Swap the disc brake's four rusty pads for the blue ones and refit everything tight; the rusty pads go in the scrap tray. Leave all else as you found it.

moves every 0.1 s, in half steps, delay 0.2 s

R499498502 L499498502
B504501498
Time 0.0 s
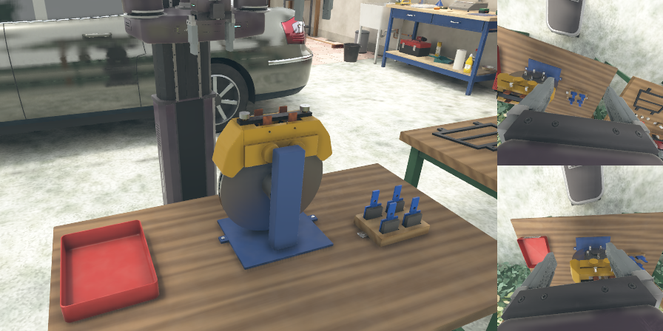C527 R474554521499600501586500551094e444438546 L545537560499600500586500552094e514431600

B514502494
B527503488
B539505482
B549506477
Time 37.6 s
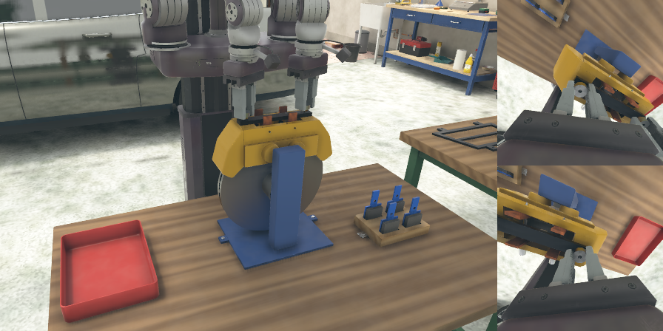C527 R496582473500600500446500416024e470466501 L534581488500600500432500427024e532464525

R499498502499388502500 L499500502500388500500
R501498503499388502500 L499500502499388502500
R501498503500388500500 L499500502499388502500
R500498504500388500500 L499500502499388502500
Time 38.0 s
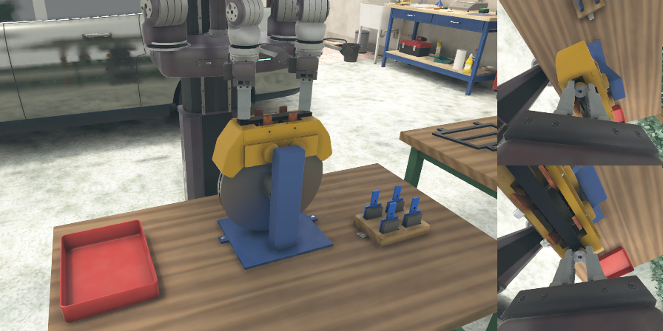C527 R496582472500600500521500402023e470466501 L534581488500600500503500400023e532464525

R500498504500388500500 L499500502499388502500
R500498504500390500500 L499500502499390502500
R500498504499388502500 L498500503499388502500
R498498503499388502500 L498500503499388502500
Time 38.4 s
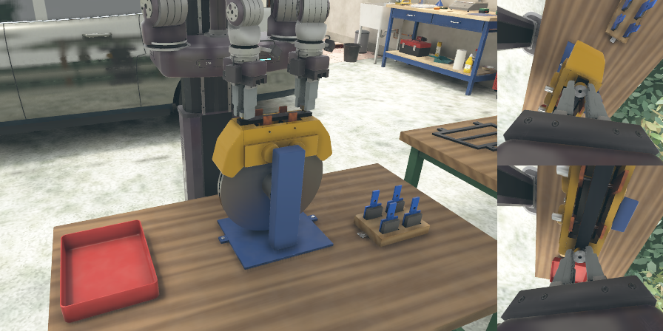C527 R496582472500600500586500449023e470466501 L534581488500600500576500435023e532464525

R497498505500388500500 L498500503499388502500
R497498505499388502500 L498498503499388502500
R497498505499390502500 L498498503499390502500
R497496505499388502500 L498498503499388502500
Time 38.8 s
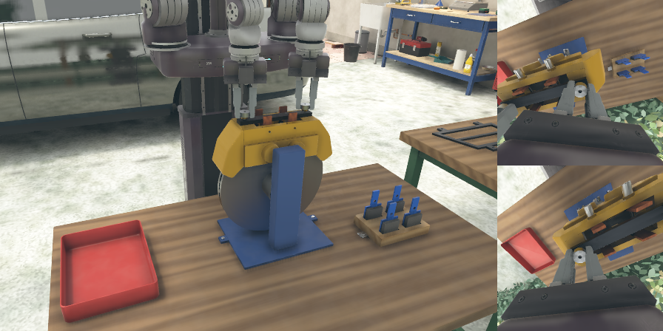C527 R496582472500600500596500528023e470465501 L534581488500600500599500511023e532464525

R495496504499386502500 L498496503499386502500
R495494504499388502500 L498494503499388502500
R496494503499388502500 L496494503499388502500
R496496503499388502500 L497494501500388500500
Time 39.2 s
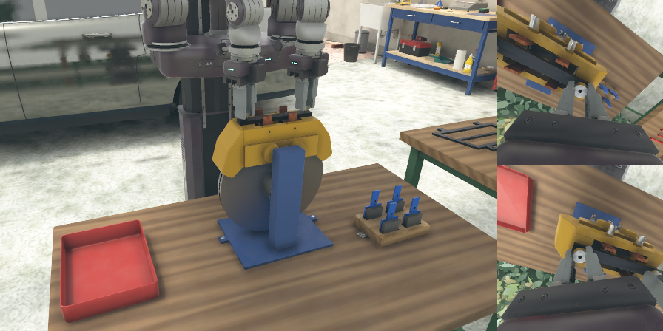C527 R497581472500600500543500590023e470465502 L534581488500600500559500581023e532464525

R496496503499390502500 L497496501500390500500
R496494503499390502500 L499496502500390500500
R496494503499388502500 L499496502500388500500
R497496501500388500500 L497496501498388499500
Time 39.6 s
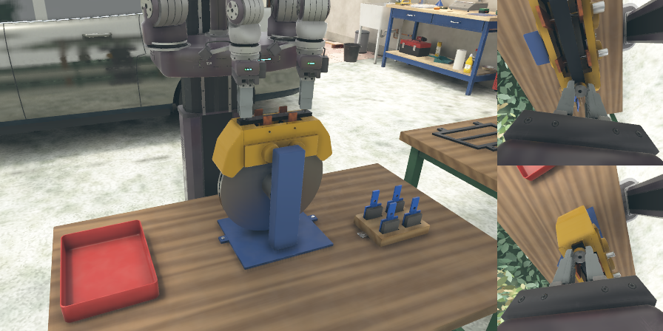C527 R497581473500600500464500593023e470465502 L534580488500600500481499598023e532464525

R497498501500390500500 L497496501498390499500
R497498501497390501500 L499498502499390502500
R497498501497396501500 L499498502499396502500
R497498501500434500500 L499498502500434500500
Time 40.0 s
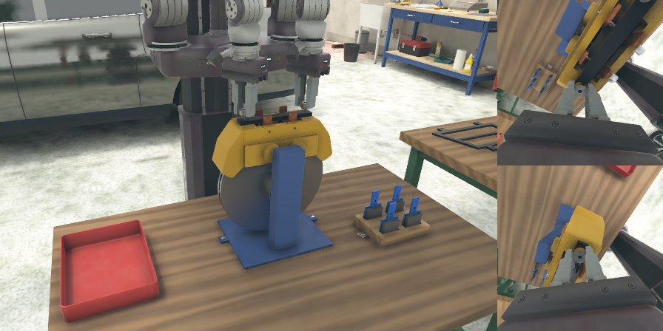C527 R496580473500600501407500537023e470465502 L534580488500600500415500553023e532463526

R499498502500476500500 L497498501500476500500
hold
hold
R499484502 L499484502
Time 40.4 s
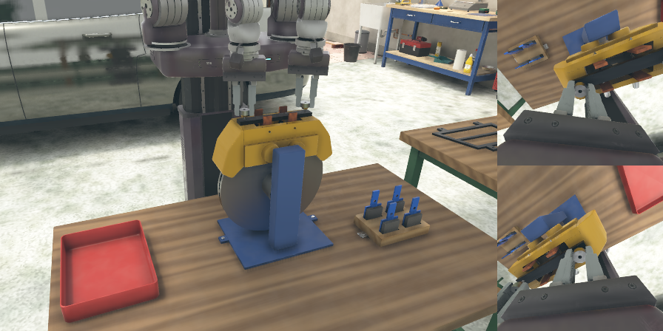C527 R496580473500600500400500497023e470465502 L534580488500600500401500515023e532463526

R497470501 L498470503
R495466502 L502466505500502500500
R488470500500502500500 L508470507501506498500
R471480491500504500500 L526480515501516498500
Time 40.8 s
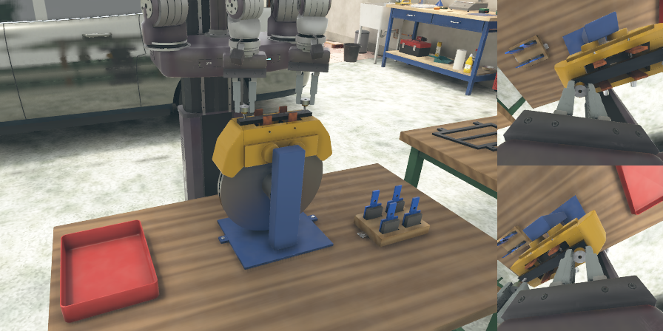C527 R496576472500600500400500497023e467462504 L534576488499600500401499515023e532461529

R450492479500506500500 L546490524500526500500
R430498470499508502500 L566498534500538500500
R420502467499510502500 L576502540501546498500
R423518470499512502500e479500493 L574516539499552497500e538498501
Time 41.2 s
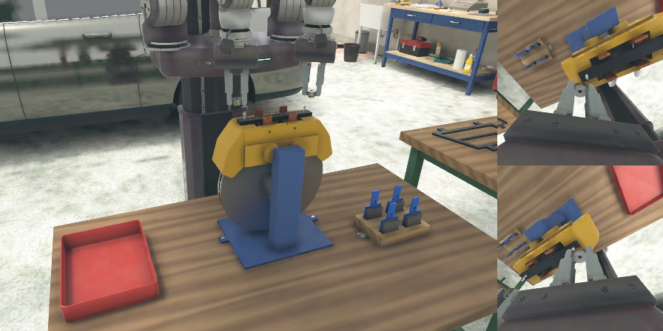C527 R488573469501600500400501501023e462460503 L541573491499600500404499529023e536459533

R430536474499512502500e481518464 L566534537499556497500e522500494
R438564475499514502500e491512475 L559562530501564498500e547530469
R450586479499516502500e497552436 L552584527501568498500
R462600481499516502500e505564425 L541600521501572498500
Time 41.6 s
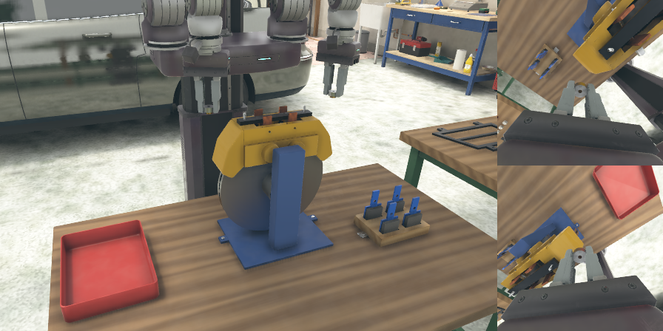C527 R472581463501600500401501511023e457464497 L557580500499600500427500569023e545462531

R471608486499514502500 L532608516499570497500
R477610492498514499500 L522612514499568497500
R480610495498514499500 L516610513498566499500
R481610496497514501500 L516610512498564499500e545598447
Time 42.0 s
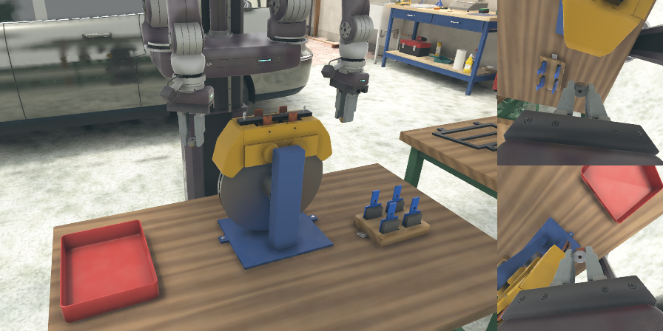C527 R466600459500600501402500520023e458479481 L564600502499600500464499593023e556477519

R484610496497514501500 L516612512499564497500
R487612495498514499500 L516612509498564499500
R484614496498514499500 L515614511498564499500
R484610496498514499500 L516610509499564497500
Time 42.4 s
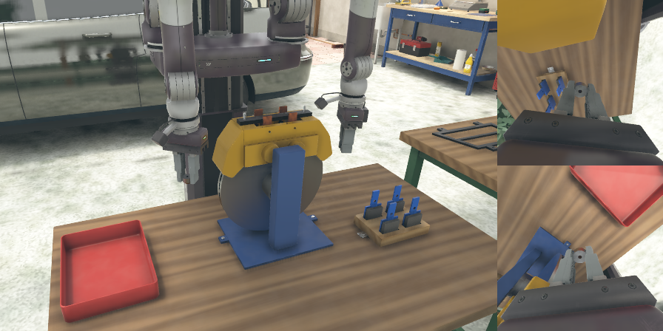C527 R462624458500600501405500530023e458501470 L568623504500600501511500599023e565499510

R483610497498514499500 L513610510499564497500
R485610498498512499500 L511610509499556497500
R489606499498510499500 L509604508501546498500
R496588500498508499500 L504588505501532498500
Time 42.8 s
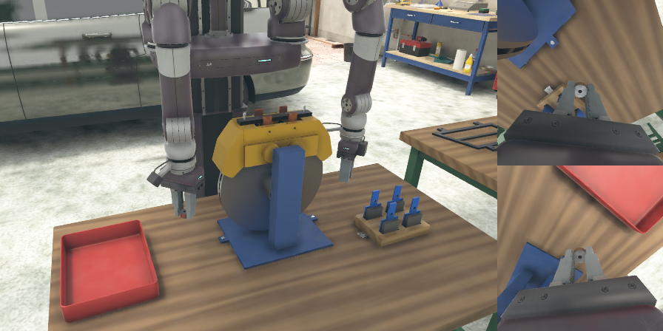C527 R459648457500600501408500539023e456524466 L571647506500600500554500584023e569523510

R499566502e491576536 L501568503498520499500e477574533
R499542502498502499500 L499544502498510499500
R498526503 L497524505
R498520503 L499518502
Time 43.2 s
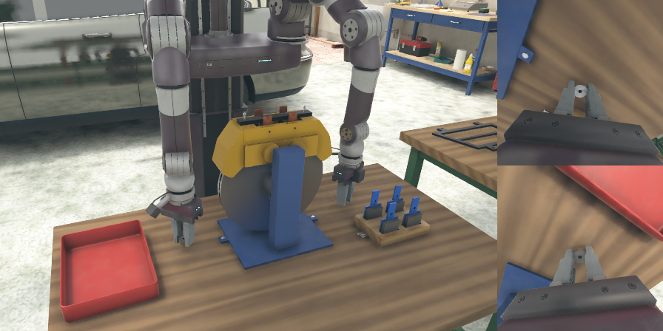C527 R458665456500600501410500543023e455540470 L572665506500600500570500571023e567539514

R500518500 L500518500
R500510500
hold
hold
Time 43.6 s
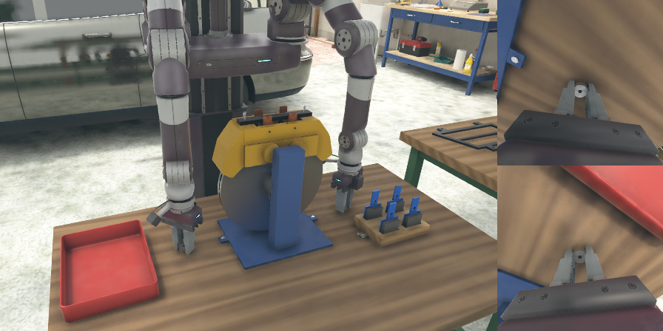C527 R458669457500600500410500544023e454543470 L572668507500600500571500571023e568542514

R499502502500500500517 L498502503500500500512
R499500502 L500498504
R499496502 Le513494480
R499492502 L501492503e513492480
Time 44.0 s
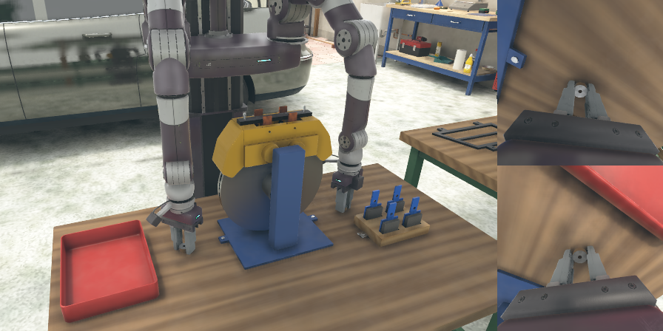C527 R458670457500600500410500544040e454543470 L572669507500600500571500571035e568542514

R498480503 L499478502
R499462502 L499462502
R499448502 L500446500500504500500
R501442503 L499436502500508500500
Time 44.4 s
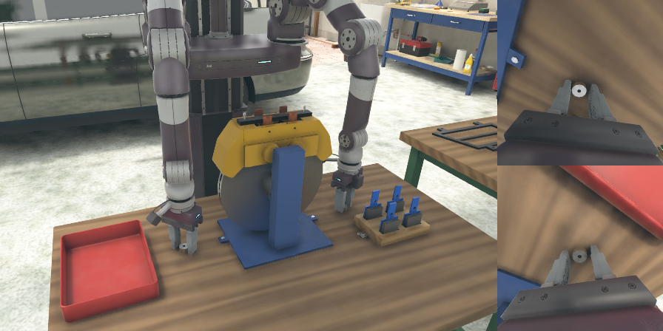C527 R458667457500600500410500544040e454539470 L572665507500600500571500571035e570537511

R500448504 L497416501500518500500
R499460502 L491400500500530500500
R499478502 L487390495501540498500
L483388493503546499500
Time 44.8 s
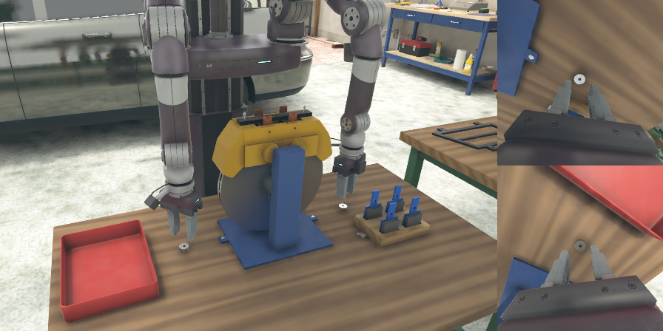C527 R458656457500600500410500544040e454528470 L572650507500600500577500564035e569520512

L483388493503548499500
L482390495503548499500
L482392495502548501500
L482396495502546501500
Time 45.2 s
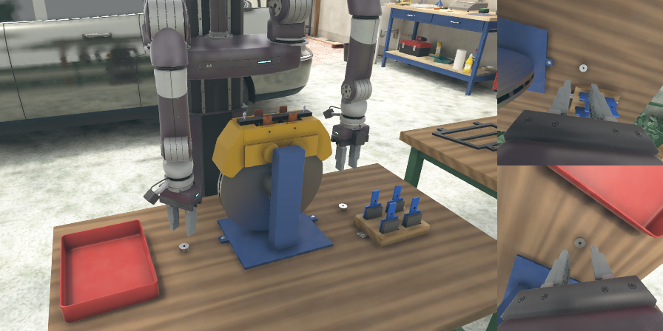C527 R458654457500600500410500544040e455528470 L569626505501600499594499535035e562497516

L485418494502538501500
L489442496499526502500
L491458500502520501500
L496460500502518501500
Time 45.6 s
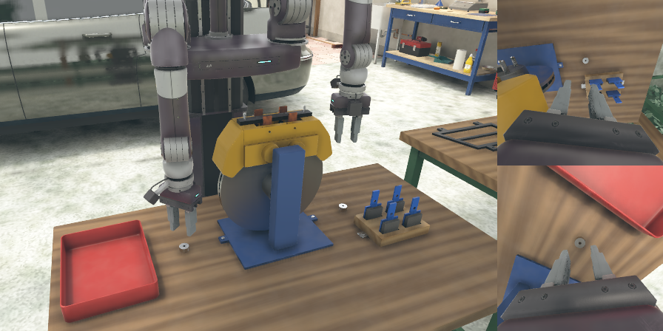C527 R458654457500600500410500544040e455528470 L566607504501600500600499506035e556481521

L495460502502518501500
L490450497500522500500
L479426493500536500500
L466404488500548500500
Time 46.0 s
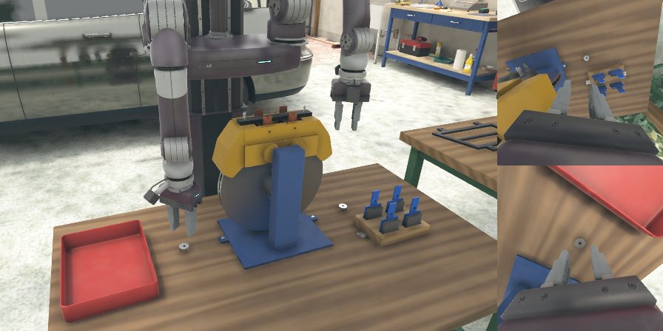C527 R458654457500600500410500544040e455528470 L565599503500600500600500492035e553474525

L450402479500556500500
L436412471500560500500
L421432465502558501500
L412452457502556501500
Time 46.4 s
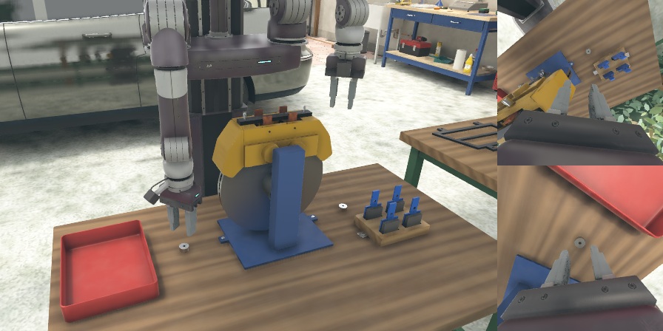C527 R458654457500600500410500544040e455528470 L556580499501600499591499458035e541461535

L403474453501552503500
L398488452501548503500
L396496453499544502500
L399498455499540502500
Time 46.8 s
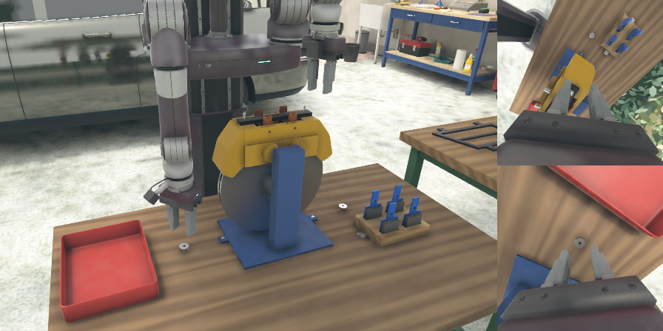C527 R458654457500600500410500544040e455528470 L537571490501600500567499426035e532460534

L415500464499534502500
L438504472499526502500
L463514484499516502500
L483522493498508503500
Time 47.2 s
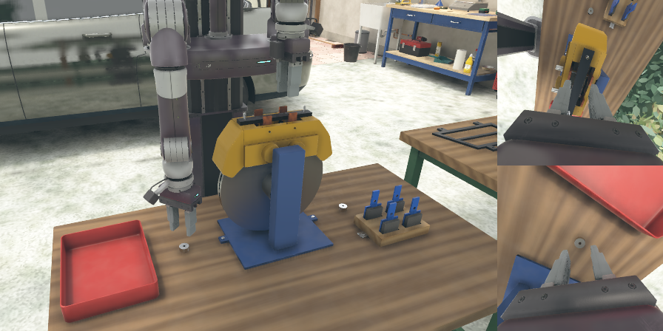C527 R458654457500600500410500544040e455528470 L518571482501600500544499410035e523462528

L494528499
L499524502
L501514503
hold
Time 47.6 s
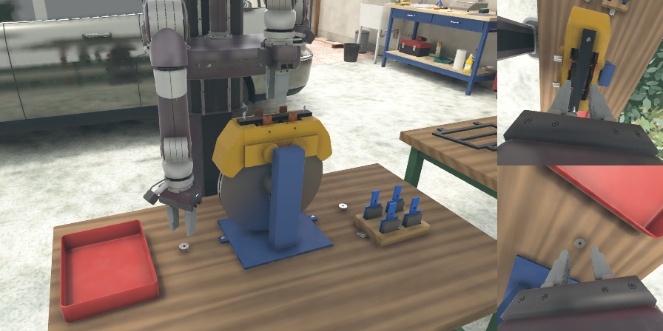C527 R458654457500600500410500544040e455528470 L515576480500600500539500408035e522465525

R499498502
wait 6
L501498503
hold
hold
L501508503
L501520503
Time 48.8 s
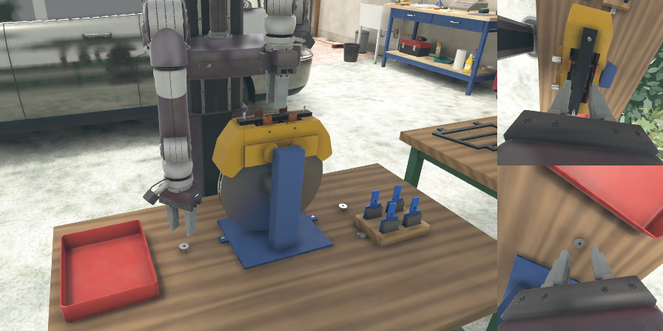C527 R458654457500600500410500544040e454528470 L515577480500600499539499408035e522466525

L501528503
L501530503
L501526503
L501522503
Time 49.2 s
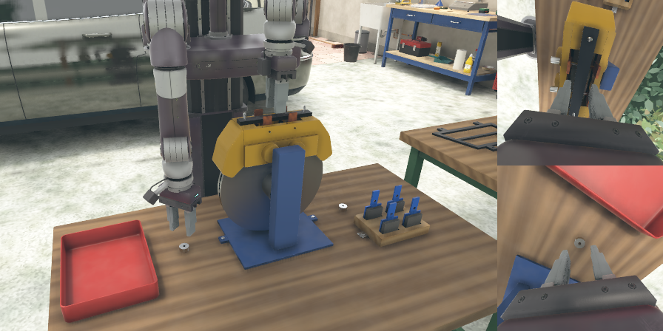C527 R458654457500600500410500544040e454528470 L515582480500600500539500408035e522469521

hold
L501502503
hold
hold
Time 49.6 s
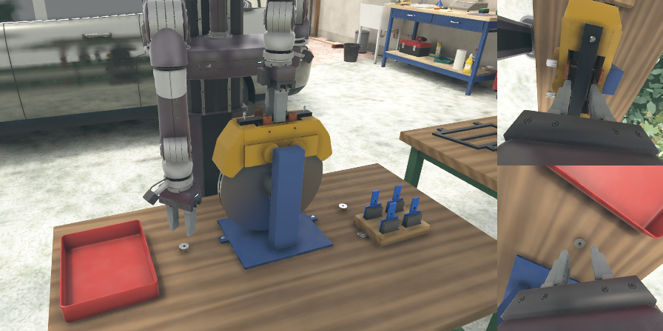C527 R458654457500600500410500544040e454528470 L515585480500600499539500408035e521470520

R501480503500500500488 L501498503500500500465
R501460503
R502446501
R501438503500498500500 L501496503
R502420505500492500500 L501484503
